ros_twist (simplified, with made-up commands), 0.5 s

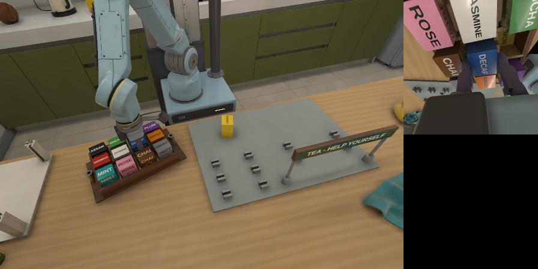R 447 -206 83, -1 0 -100, -95 -30 1, 37. Base. Camera 899 -95 555, -68 13 -72, 24 97 -6

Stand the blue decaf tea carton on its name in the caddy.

twist: {linear: {x: 0.002, y: 0.001, z: -0.011}, angular: {x: 0.00, y: 0.00, z: 0.00}}
gripper: {position: 0.034}
cmd_vel: {linear: {x: 0.000, y: 0.000}, angular: {z: 0.000}}
